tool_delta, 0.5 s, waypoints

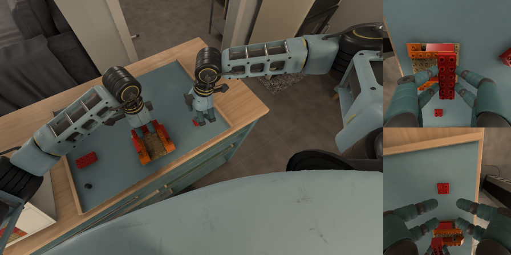R 21 530 321, -10 99 -4, 41 0 -91, 27, tips 19 -21 109, 19 22 109, -19 21 109, -19 -21 109. L -162 535 270, 0 100 0, -47 0 88, 25, tips 18 20 130, 19 -21 130, -19 -21 131, -19 20 130. Base. Head -19 63. Camera 1446, 0 89 45, 100 0 0

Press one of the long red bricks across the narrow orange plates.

R500500500500500500499t500500500i500500500m500499500r500501500 L498500514502500500485t500476489i500538478m500537478r500464479 B500500500
